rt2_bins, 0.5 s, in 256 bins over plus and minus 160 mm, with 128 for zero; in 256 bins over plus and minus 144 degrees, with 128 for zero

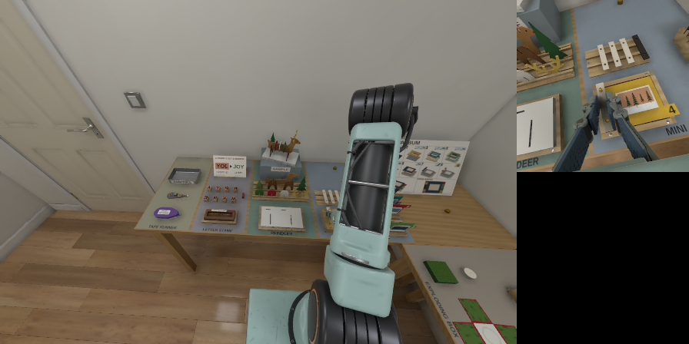R 443 -178 81, 63 -2 -78, -1 -100 1, 15. Base. Camera 1 139 780, 71 3 -71, 5 -100 0

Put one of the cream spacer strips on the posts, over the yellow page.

0 128 128 119 128 128 128 239 128 128 128
